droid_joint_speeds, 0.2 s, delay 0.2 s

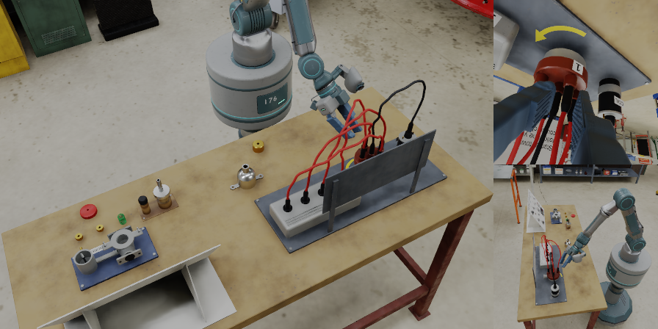R joints 8 24 126 112 22 -132, 603 1 143, 62 26 -74, -32 95 6, 25. Torso joints 195. Base. Camera 1378 -852 1212, -59 34 -73, 56 83 -6

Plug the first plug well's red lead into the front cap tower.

[0.22, -0.27, 0.36, -0.07, 0.12, -0.13, 0.72, 0.000, 0.000, 0.000, 0.00]
